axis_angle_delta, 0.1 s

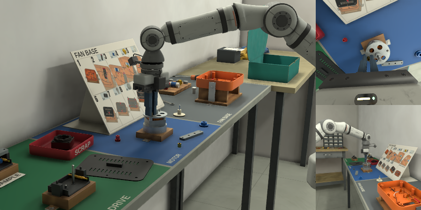R 554 477 88, 0 0 -100, -1 -100 0, 9. Camera -414 1533 498, 64 -72 -26, -74 -67 2

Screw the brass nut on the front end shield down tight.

position: -0.1 0.0 0.1; rotation: 0.00 0.00 -1.00 23.0; gripper: 0.0
